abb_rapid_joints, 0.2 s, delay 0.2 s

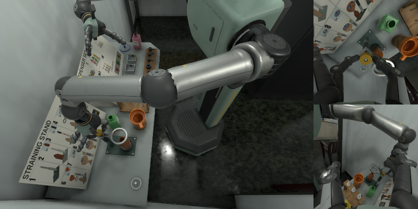R joints 54 52 -35 96 -66 53 118, 510 -121 1296, -18 98 -11, 92 21 33, 126, tips 0 -75 145, 23 74 147, 0 74 147, -23 74 147. L joints 100 6 -118 49 -76 24 148, 684 125 1068, 1 1 -100, -97 -26 -1, 30, tips 0 25 144, 23 -103 129, 0 -23 146, -23 -101 130. Torso joints 860. Base. Camera 500 471 1794, -13 -45 -88, -92 38 -6
T_ROB_R: MoveAbsJ [53.9,52.0,-35.2,96.4,-66.4,52.7,117.7], vmax, fine, tool0;
T_ROB_R: g_MoveTo 126.1;
T_ROB_R: Set_thumb [0.0,-75.3,145.1];
T_ROB_R: Set_index [23.0,73.6,146.7];
T_ROB_R: Set_middle [0.0,73.6,146.7];
T_ROB_R: Set_ring [-23.0,73.6,146.7];
T_ROB_L: MoveAbsJ [100.3,5.8,-118.2,48.6,-75.7,24.3,148.3], vmax, fine, tool0;
T_ROB_L: g_MoveTo 29.9;
T_ROB_L: Set_thumb [0.0,24.8,144.5];
T_ROB_L: Set_index [23.0,-102.6,129.1];
T_ROB_L: Set_middle [0.0,-22.7,146.2];
T_ROB_L: Set_ring [-23.0,-101.4,130.3];
Set_torso [859.5];
Set_base [0.0,0.0,0.0];

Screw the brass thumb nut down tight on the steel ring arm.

T_ROB_R: MoveAbsJ [53.8,52.0,-35.3,96.4,-66.4,52.8,117.6], vmax, fine, tool0;
T_ROB_L: MoveAbsJ [103.7,4.8,-127.3,52.3,-68.4,31.6,117.3], vmax, fine, tool0;
T_ROB_L: g_MoveTo 11.7;
T_ROB_L: Set_thumb [0.0,19.8,144.5];
T_ROB_L: Set_index [23.0,-102.3,129.4];
T_ROB_L: Set_middle [0.0,-15.3,144.4];
T_ROB_L: Set_ring [-23.0,-102.2,129.7];
Set_base [0.0,0.1,0.0];
